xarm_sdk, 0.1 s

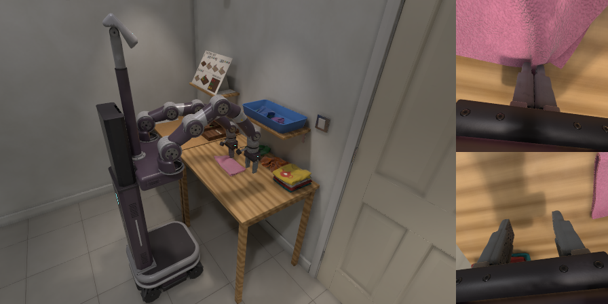R 514 -272 118, 1 0 -100, -1 100 0, 56. L 589 48 17, 5 -1 -100, 0 100 -1, 6. Base. Camera -288 -1237 951, 48 72 -50, 84 -54 2
right.set_servo_cartesian([513.7, -271.9, 118.4, 179.7, 0.3, -179.5])
right.set_gripper_position(504)
left.set_servo_cartesian([589.0, 47.5, 17.3, -179.6, 2.6, -180.0])
left.set_gripper_position(50)
base.move(0.0, 0.0, 0.0)

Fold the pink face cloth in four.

right.set_servo_cartesian([514.0, -272.1, 118.2, 179.7, 0.3, -179.5])
left.set_servo_cartesian([588.1, 48.0, 14.7, -179.6, 2.6, -180.0])
left.set_gripper_position(0)
